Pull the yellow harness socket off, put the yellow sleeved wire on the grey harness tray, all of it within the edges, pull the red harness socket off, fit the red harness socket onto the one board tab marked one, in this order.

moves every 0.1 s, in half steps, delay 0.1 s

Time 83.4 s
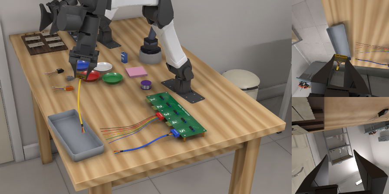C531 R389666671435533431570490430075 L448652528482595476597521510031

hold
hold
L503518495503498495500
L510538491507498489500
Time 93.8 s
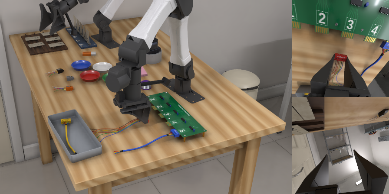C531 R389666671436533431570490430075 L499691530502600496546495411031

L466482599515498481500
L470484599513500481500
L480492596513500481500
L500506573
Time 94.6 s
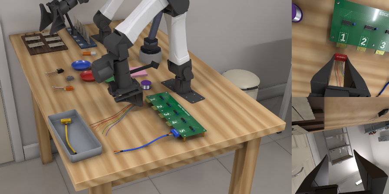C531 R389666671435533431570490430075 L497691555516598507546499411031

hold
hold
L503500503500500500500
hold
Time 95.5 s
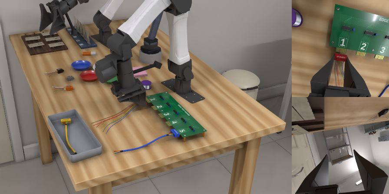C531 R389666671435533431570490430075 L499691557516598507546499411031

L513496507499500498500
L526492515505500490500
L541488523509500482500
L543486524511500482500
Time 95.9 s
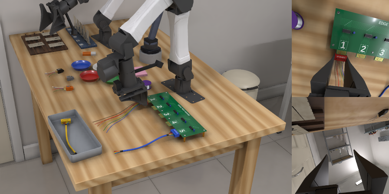C531 R389666671435533431570490430075 L500691557517598507546499411031

hold
L541486523
hold
L544484526511500480500
L567472540518502469500
L593456557526502456500
L619442572535502443500
L645428589543504428500
L671410604551504415500
L694394618559504406500
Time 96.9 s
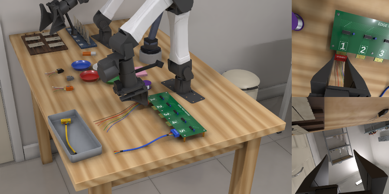C531 R389666671435533431570490430075 L502691558519598508546498411031

L697392621560504404500
L692390620
hold
L684392614559502408500
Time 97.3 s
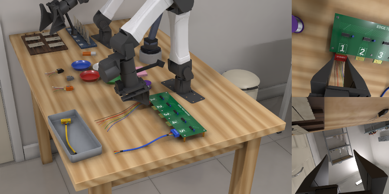C531 R389666671435533431570490430075 L504691559520598508546498411031

L667402605554502416500
L647416595546502427500
L626432582539502438500
L608448571534502448500
L587462559527500458500
L570474549522500468500
L567476546520500469500
hold
L569476546
hold
L564478545518500471500
L548482533514500479500
L527488521508498487500
L507494508503500497500
L488498495497498505500
L469504482492498515500
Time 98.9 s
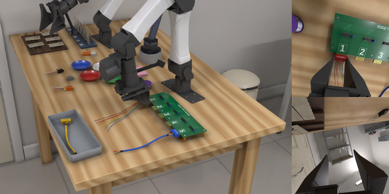C531 R389666671435533431570490430075 L501691558516599507547499412031

L455508470488498523500
L453508471488500523500
L453508471
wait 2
L479502486493500511500
L500498500498500501520
L505498503500498500500
L503498501500498500500
hold
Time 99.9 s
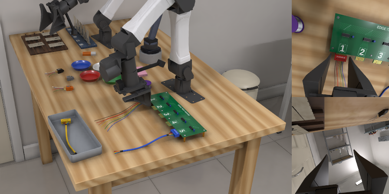C531 R389666671435533431570490430075 L502691558517598507547498412051

L500498500
L500488500
L500472500
L503448501
L505428503497500503500
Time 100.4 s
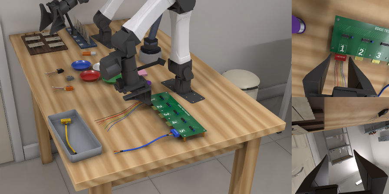C531 R389666671435533431570490430075 L502688559517598507547499412051

L513416507495500506500
L519414509494500506500
L519428509495500506500
L517446507
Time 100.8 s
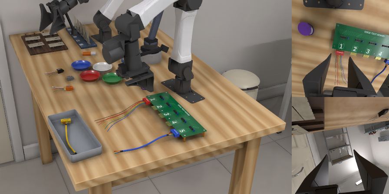C531 R389666671435533431570490430075 L504675560514599505547498412051

L511466503497500503500
hold
hold
hold
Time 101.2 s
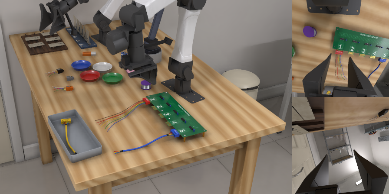C531 R389666671435533431570490430075 L506670560513599504547498412051

L499496498
hold
hold
hold
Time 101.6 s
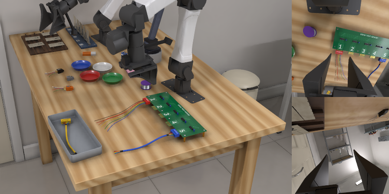C531 R389666671435533431570490430075 L506670561513599504547498412051

hold
hold
hold
hold
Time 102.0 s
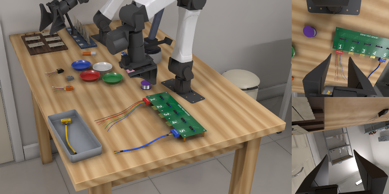C531 R389666671435533431570490430075 L506670561513599504547498412051

done
